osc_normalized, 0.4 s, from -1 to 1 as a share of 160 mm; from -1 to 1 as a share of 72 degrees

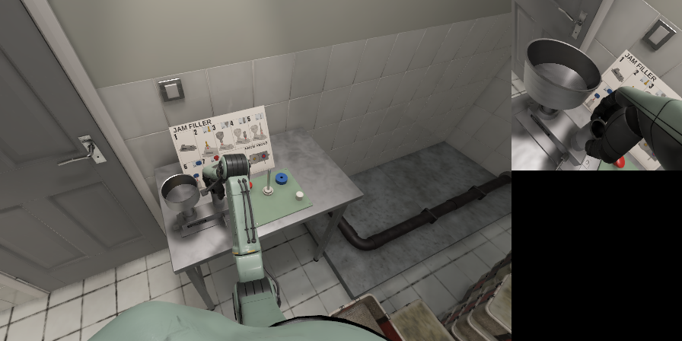R 362 536 145, -1 0 -100, 18 98 0, 37, tips 18 28 148, 31 84 150, 8 84 150, -13 48 74. Base. Head 45 48. Camera 86 56 853, 48 47 -74, 70 -71 0

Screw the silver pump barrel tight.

[0.002, 0.003, -0.006, 0.001, -0.001, -0.449, 0.62, -0.001, -0.028, 0.007, 0.002, 0.008, 0.004, 0.002, 0.017, 0.001, 0.000, 0.007, -0.017, 0.000, 0.000, 0.000, 0.000, 0.000]
